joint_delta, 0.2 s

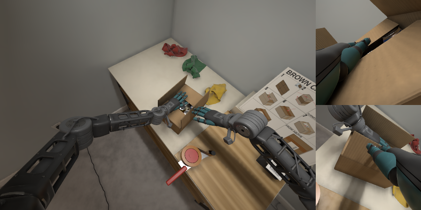R joints 28 54 -39 120 58 -70 4, 461 -197 996, -9 -9 -99, 72 69 -12, 29, tips 56 103 75, 27 143 97, 3 152 103, -18 145 97. L joints 54 19 -93 72 -11 -26 83, 618 -45 854, 35 -22 -91, -77 49 -41, 30, tips 56 -104 74, 26 -143 98, 4 -154 101, -18 -145 98. Torso joints 452. Base. Head 10 62. Camera 224 11 1597, 46 8 -88, 17 -98 0

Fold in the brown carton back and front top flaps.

R513456474467467498501501t501500500i500500500m501502498r500500500 L476498520487458514518485t500500500i500504504m500507508r500500500 T499 B500500500
